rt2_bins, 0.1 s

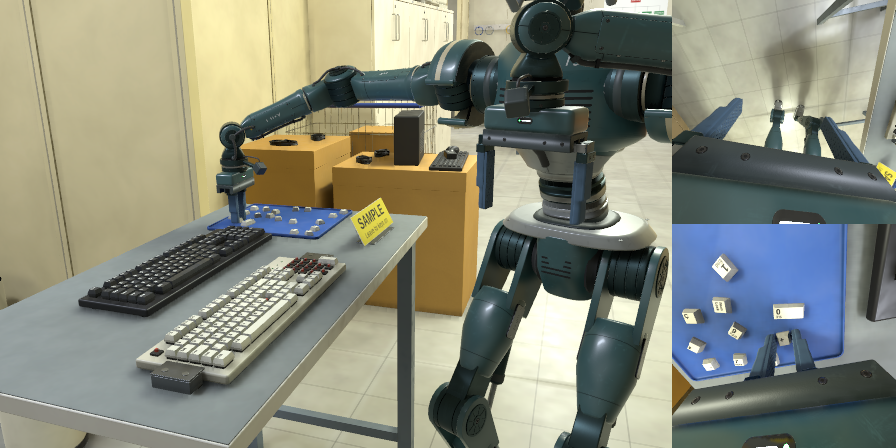R 283 -719 18, 0 0 -100, 92 40 -1, 23. L 489 170 228, 0 0 -100, 0 -100 0, 110. Base. Camera 1171 509 419, -68 -68 -28, -70 72 -3

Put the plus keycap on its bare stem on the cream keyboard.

0 128 128 127 128 128 128 202 128 128 128 128 128 128 0 128 128 128
